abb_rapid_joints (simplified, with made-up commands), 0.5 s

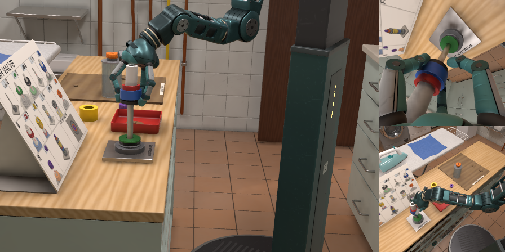R joints -71 8 98 -17 -53 -135, 237 454 145, -5 39 -92, -80 -56 -20, 44, tips 0 -34 152, 18 10 149, -32 18 152. Torso joints 786. Base. Camera -610 1795 618, 43 -84 -32, -88 -46 4
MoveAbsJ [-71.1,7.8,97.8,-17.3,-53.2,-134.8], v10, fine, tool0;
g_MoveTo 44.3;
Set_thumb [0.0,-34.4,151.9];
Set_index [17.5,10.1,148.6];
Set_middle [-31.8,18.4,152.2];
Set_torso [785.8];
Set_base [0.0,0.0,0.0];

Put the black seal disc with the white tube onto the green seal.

MoveAbsJ [-71.1,7.8,80.1,-23.6,-36.6,-126.0], v200, fine, tool0;
g_MoveTo 30.9;
Set_thumb [0.0,-26.4,149.9];
Set_index [20.2,11.8,149.5];
Set_middle [-20.8,12.4,149.2];
